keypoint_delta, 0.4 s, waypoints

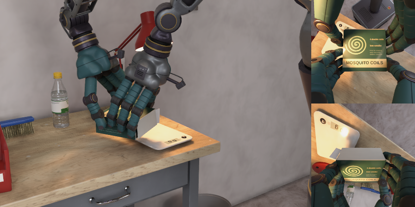R -74 454 1336, -31 94 14, -41 0 -91, 150, tips 0 -97 232, 37 81 235, 0 80 234, -37 80 235. L -141 453 1378, 37 91 -16, -42 0 -91, 144, tips 0 92 232, 37 -80 234, 0 -80 234, -37 -80 234. Camera 578, 0 29 96, 100 1 0

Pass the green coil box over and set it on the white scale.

R500501501492500481509500518t500514501i500494500m500494500r500494500 L499500500503500503500500495t500499500
